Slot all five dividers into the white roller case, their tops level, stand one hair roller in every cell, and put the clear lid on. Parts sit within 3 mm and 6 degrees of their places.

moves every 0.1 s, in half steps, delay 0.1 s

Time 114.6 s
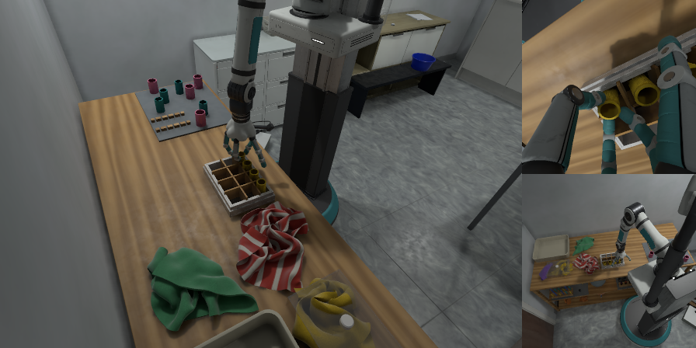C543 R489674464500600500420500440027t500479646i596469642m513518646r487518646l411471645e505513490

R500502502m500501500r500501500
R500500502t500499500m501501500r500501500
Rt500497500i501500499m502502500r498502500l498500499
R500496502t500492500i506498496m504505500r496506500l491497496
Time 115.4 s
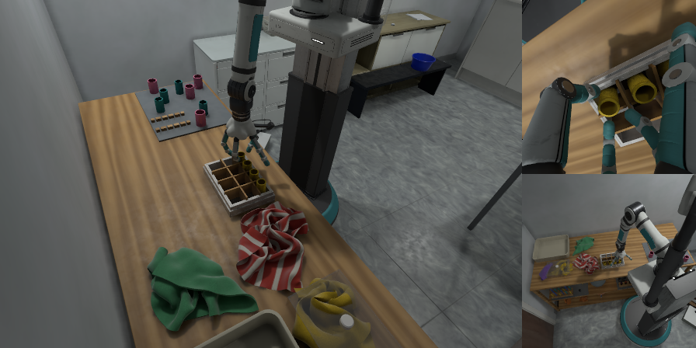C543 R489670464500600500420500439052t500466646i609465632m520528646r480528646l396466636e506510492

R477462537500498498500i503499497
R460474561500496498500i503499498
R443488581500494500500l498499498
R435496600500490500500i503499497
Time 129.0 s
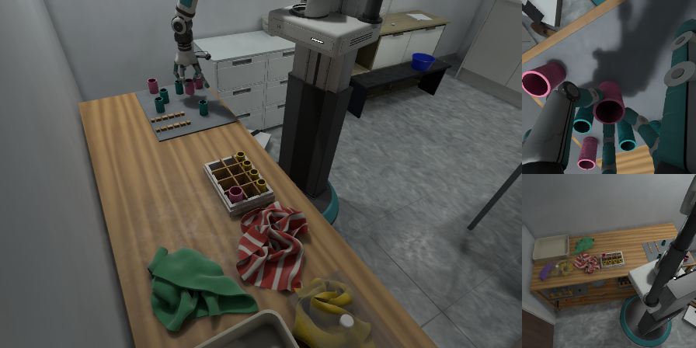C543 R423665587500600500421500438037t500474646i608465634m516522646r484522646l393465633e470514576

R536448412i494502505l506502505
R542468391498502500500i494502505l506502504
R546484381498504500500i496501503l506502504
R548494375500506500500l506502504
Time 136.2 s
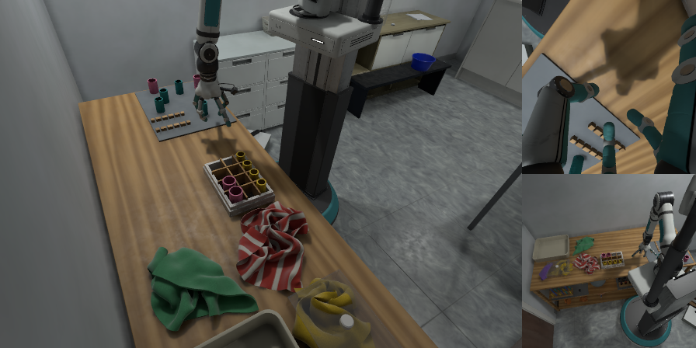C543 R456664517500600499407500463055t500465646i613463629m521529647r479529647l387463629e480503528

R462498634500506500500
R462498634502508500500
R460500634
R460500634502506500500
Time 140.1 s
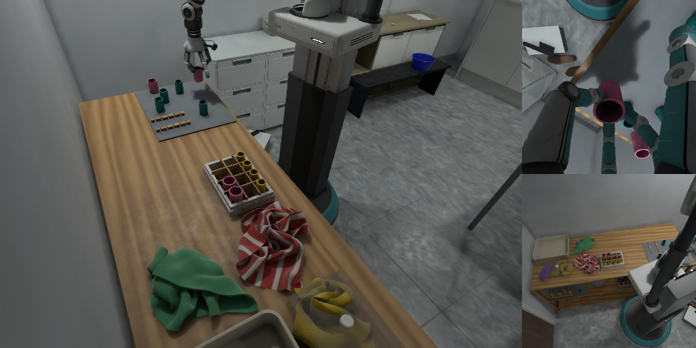C543 R433656597500600500404500473037t500474646i603467638m516522646r484522646l398467638e478502579

R540496366498490500500i493502504l507502504
R538498366498490500500i493502504r506491496l507502504
R538498366498490500500i494502504l507502504
R540500364498490500500i495502503l505502503
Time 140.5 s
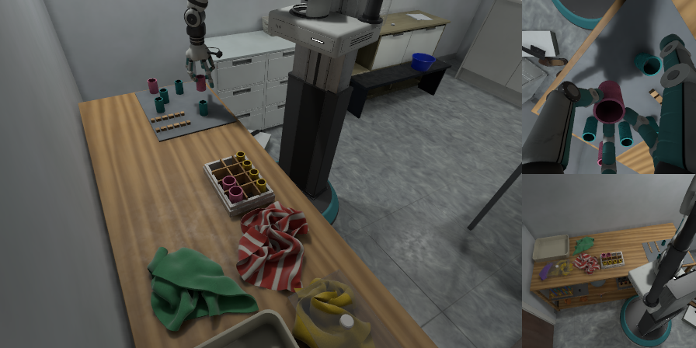C543 R440655568500600500406500467037t500474646i595469643m516522646r484522646l406469642e478498562

R540498364498492500500
R538498366500492500500i499500500l502501501
R538498366498490500500i499500500
R538500366498490500500
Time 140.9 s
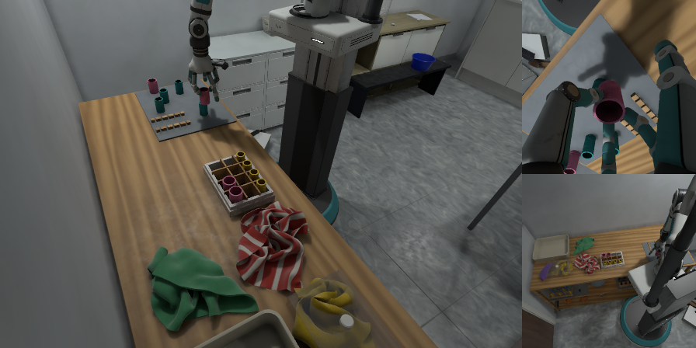C543 R447655543500600501408500462037t500474646i591471645m516522646r484521646l410471645e480496547

R538500366498490500500i498501501m493492496
R536498365498490500500
R536498363498492500500
R538500364498492500500
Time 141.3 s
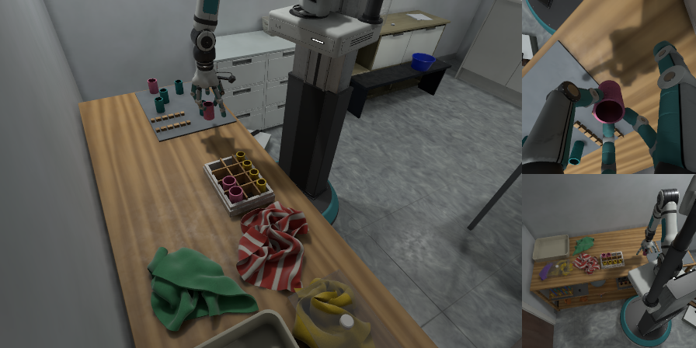C543 R455655514500600501411500455037t500474646i590471645m516522646r484521646l410471645e486496528

R538500366498490500500
R536498365498490500500
R536498365498490498500
R536500365498492498500
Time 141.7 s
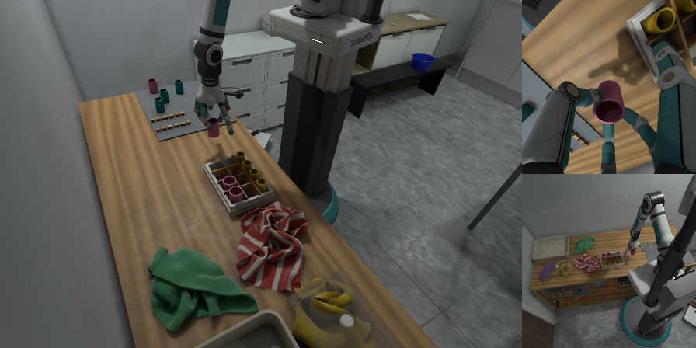C543 R463655484499600501414500449037t500474646i589471645m515522646r483521646l410471645e495499511

R535498367498494500500
R535498371498494500500
R531502389
R524510410m494492496r508492495
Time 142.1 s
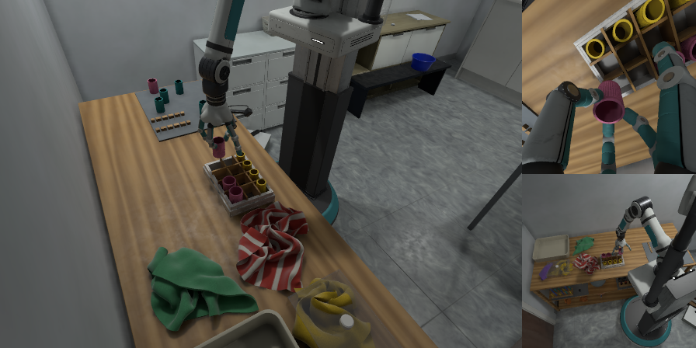C543 R472655452500600501417500444037t500474646i589471645m515522646r483521646l410471645e504507495

R513518445
R507524475
R501516494
R500504500t500507497m495496497r505494497l501500500
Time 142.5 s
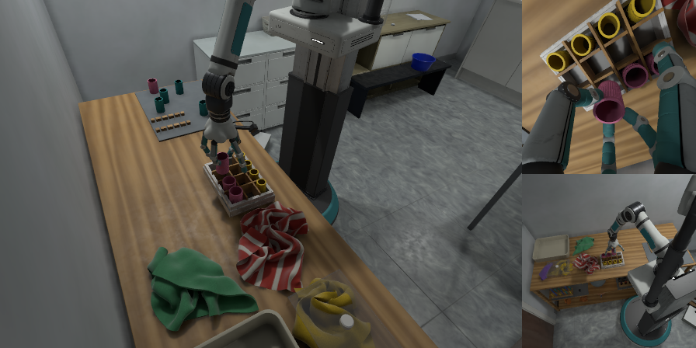C543 R475659442500600501417501444037t500474646i589471645m516522646r484522646l410471645e505513491

hold
Rt500508497m495495497
R500498502t500509496m494493497r506493496
Rt500511495m494493496r507492495
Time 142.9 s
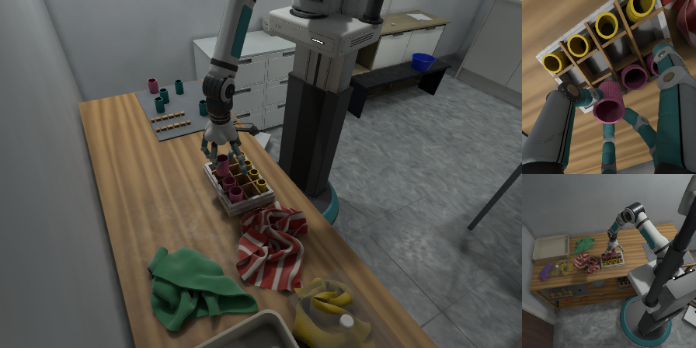C543 R475660441500600500417500444038t500474646i589471645m516522646r484522646l411471645e505513490

R499498504m493492496r507491495
R497498506
hold
hold
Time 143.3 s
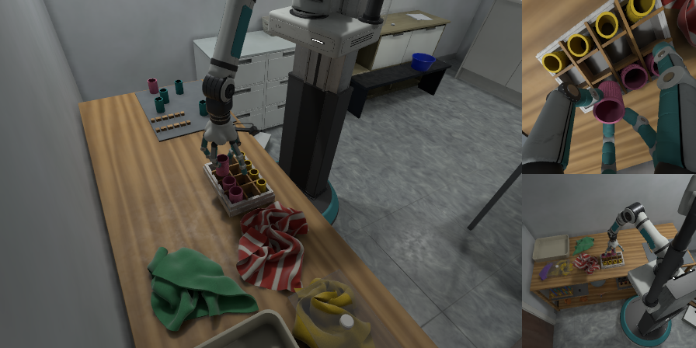C543 R475660442500600500417500444037t500474646i589471645m516522646r484521646l411471645e505513490

hold
R501516504
R501534504
R501546504
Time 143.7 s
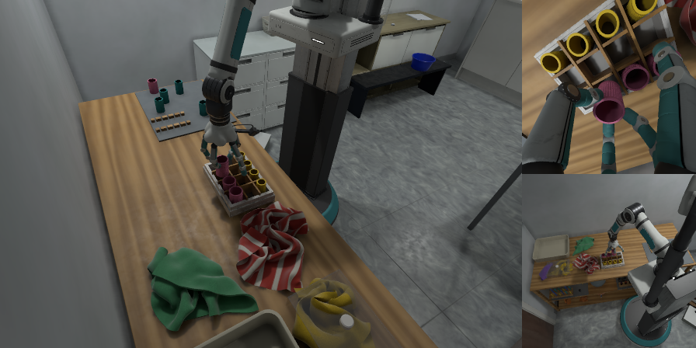C543 R475664442500600501417500444037t500474646i589471645m516522646r484521646l411471645e504516489

R500550502
R500542502
R500528502
R500512502
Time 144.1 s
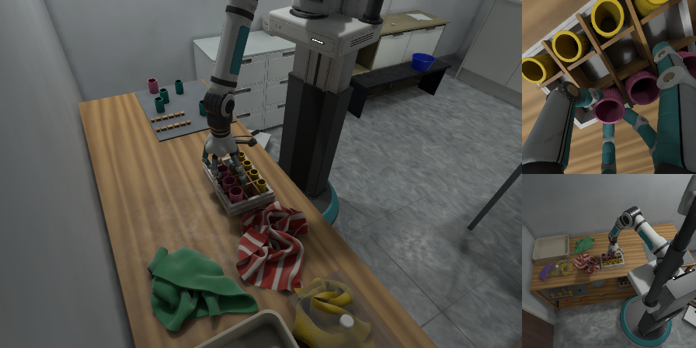C543 R474673442500600501417500444037t500474646i589471645m516522646r484521646l411471645e503523487

hold
hold
R500498502t500509496m495494497r506494497
R500500502t500503499m498498499r502498499
Rt500499500m500501500r499500500
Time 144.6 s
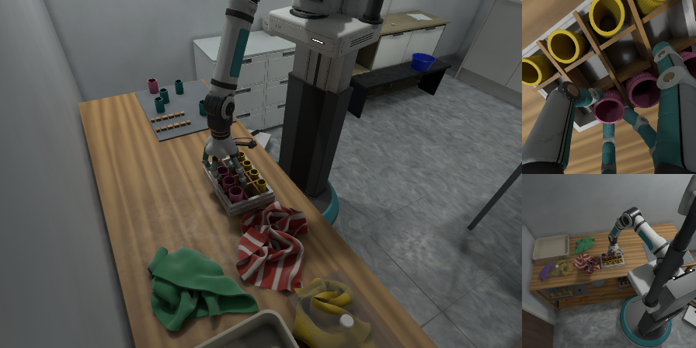C543 R475674442500600500417500444037t500474646i589471645m516522646r484522646l411471645e503524487

R500500502
Rt500499500m500501500r500501500
R501498504t500499500m501501500r500501500
Rt500497500i502499499m502502500r498503500l498499499
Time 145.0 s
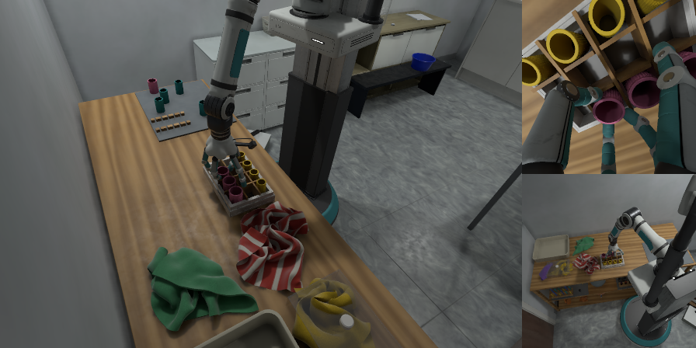C543 R475674442500600500417500444041t500472646i589471645m516523646r483523646l411471645e503524487

R500492502t500493500i509497495m504505500r496505500l491497495
R500478502i513496492r497505500l487496493
R497462506i517494489l483495490
R489456521i514495490
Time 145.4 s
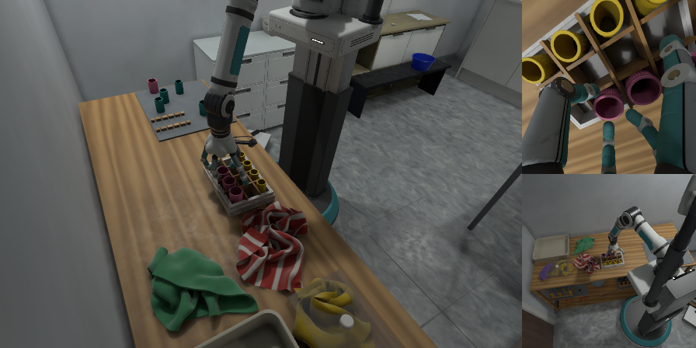C543 R475671442500600500417500444053t500465646i599468640m520528646r480527646l401468640e503522487

R477460539i510497492l490497492
R459474567500498500500
R444488590i504499496l496498496
R436496605500498500500
